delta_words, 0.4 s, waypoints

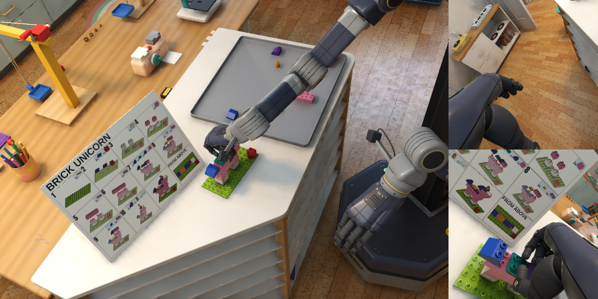R -152 1034 801, -4 100 3, -83 -5 55, 2, tips 17 34 106, 18 59 108, 6 43 74, -10 40 66, -21 39 59. L 181 903 474, 0 100 0, 87 0 50, 96, tips 15 12 123, 21 -106 124, 4 -106 125, -13 -107 122, -28 -104 102. Base. Camera 1139, -11 78 62, 99 14 0

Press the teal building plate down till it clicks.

R down 8 near 1 close 2t500505500i501492499m500500500r500500500l500500500 L right 0 tipaway 0 B500500500
